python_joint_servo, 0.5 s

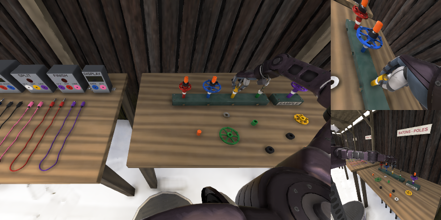R joints 85 81 -100 66 121 -47 -46, 472 -523 104, 0 0 -100, 96 29 0, 13, tips 12 25 104, 20 49 105, 6 53 105, -9 36 47, -18 35 43. Torso joints 692. Base. Camera 122 -28 557, 58 -20 -79, -33 -95 0
arm.servo_j([1.482, 1.413, -1.737, 1.146, 2.117, -0.822, -0.796])
arm.gripper.move(0.013)
arm.move_thumb(0.012, 0.025, 0.104)
arm.move_index(0.020, 0.049, 0.105)
arm.move_middle(0.006, 0.053, 0.105)
arm.move_ring(-0.009, 0.036, 0.047)
arm.move_little(-0.018, 0.035, 0.043)
torso.move(0.692)
base.move(0.000, 0.000, 0.000)

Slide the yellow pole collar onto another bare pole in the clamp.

arm.servo_j([1.463, 1.407, -1.733, 1.134, 2.133, -0.812, -0.812])
arm.gripper.move(0.000)
arm.move_thumb(0.014, 0.041, 0.099)
arm.move_index(0.018, 0.041, 0.102)
arm.move_middle(0.005, 0.045, 0.101)
arm.move_little(-0.018, 0.034, 0.043)
